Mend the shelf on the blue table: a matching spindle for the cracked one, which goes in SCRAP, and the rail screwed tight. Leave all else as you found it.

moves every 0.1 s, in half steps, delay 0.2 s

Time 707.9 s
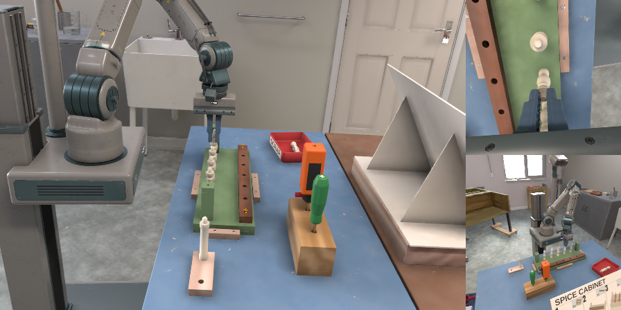C525 R493616526501600500400501500008e435509571

R498506501
R498502501
hold
hold
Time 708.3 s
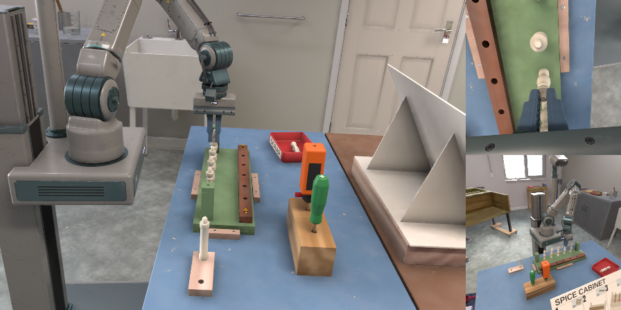C525 R493616526501600500400501500008e434509571

R497500499
R497498499
hold
R500498500500500500532
R500498500
hold
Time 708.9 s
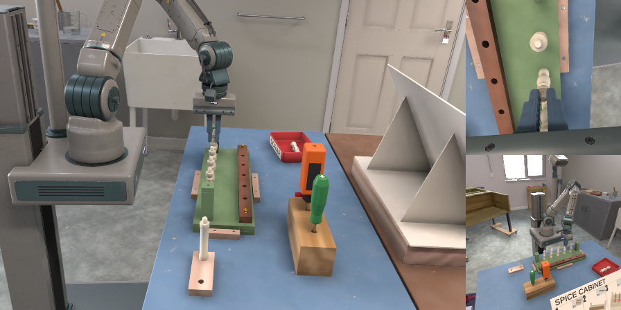C525 R493616526501600500400501499009e434509571

hold
R500496500
R500484500
R503470497500500500514
